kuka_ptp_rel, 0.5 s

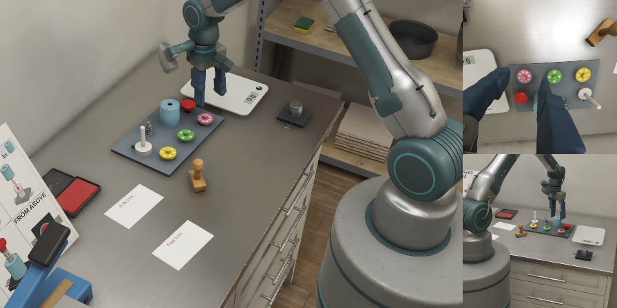R joints -4 45 88 0 49 4, 646 47 1033, -1 0 -100, 0 100 0, 53. Torso joints 318. Camera -330 865 1965, 54 -52 -66, -65 -76 7

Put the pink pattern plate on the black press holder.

PTP_REL {A1 1.26, A2 5.63, A3 -4.94, A4 -0.01, A5 -0.73, A6 -1.25}
